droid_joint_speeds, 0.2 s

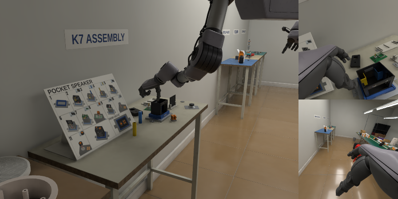R joints -10 55 103 5 -58 101, 500 -596 354, 49 1 -87, 38 -90 20, 96, tips 15 -12 123, 26 105 124, 5 106 125, -16 106 122, -40 102 103. L joints -31 23 101 -24 -35 87, 347 433 135, 33 -11 -94, -67 -72 -15, 69, tips 15 -5 124, 24 -89 125, 5 -89 125, -11 -40 66, -27 -38 59. Torso joints 654. Base. Camera -911 818 491, 92 -28 -27, -29 -96 0

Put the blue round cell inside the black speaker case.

[0.01, -0.01, 0.00, 0.00, 0.00, -0.01, 0.00, 0.000, 0.000, 0.000, 0.000, 0.000, 0.000, 0.000, 0.000, 0.000, 0.000, 0.000, 0.000, 0.000, 0.000, 0.000, -0.15, 0.26, -0.58, -1.34, 0.20, 1.28, 0.29, 0.000, 0.000, 0.000, 0.000, 0.000, 0.000, 0.000, 0.000, 0.000, 0.000, 0.000, 0.000, 0.000, 0.000, 0.000, 0.000, 0.000, 0.000, 0.00]
